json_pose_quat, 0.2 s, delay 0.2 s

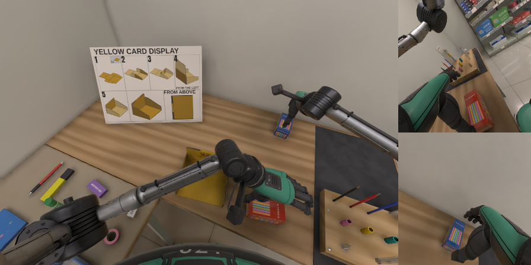R 547 -325 123, 20 0 -98, 86 -48 18, 85, tips 15 -3 124, 21 97 126, 4 97 125, -13 97 122, -28 98 106. L 235 -192 95, -4 -16 -99, 20 96 -17, 96, tips 15 33 110, 21 -127 111, 4 -126 113, -13 -126 109, -29 -119 91. Base. Head 0 49. Camera 94 0 575, 63 0 -78, 0 -100 0
{"right": {"position": [0.547, -0.325, 0.123], "rotation": [0.051, 0.857, 0.506, 0.087], "gripper": 0.085, "thumb": [0.015, -0.003, 0.124], "index": [0.021, 0.097, 0.126], "middle": [0.004, 0.097, 0.125], "ring": [-0.013, 0.097, 0.122], "little": [-0.028, 0.098, 0.106]}, "left": {"position": [0.235, -0.192, 0.095], "rotation": [0.009, -0.104, -0.991, 0.084], "gripper": 0.096, "thumb": [0.015, 0.033, 0.110], "index": [0.021, -0.127, 0.111], "middle": [0.004, -0.126, 0.113], "ring": [-0.013, -0.126, 0.109], "little": [-0.029, -0.119, 0.091]}, "base": [0.000, 0.000, 0.000], "head": [0.001, 0.852]}

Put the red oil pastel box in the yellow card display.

{"right": {"thumb": [0.015, -0.004, 0.125], "little": [-0.028, 0.097, 0.107]}, "left": {"position": [0.237, -0.198, 0.044], "rotation": [0.007, -0.100, -0.991, 0.089], "thumb": [0.015, 0.025, 0.116], "index": [0.021, -0.118, 0.116], "middle": [0.004, -0.120, 0.117], "ring": [-0.013, -0.118, 0.115], "little": [-0.028, -0.114, 0.095]}}
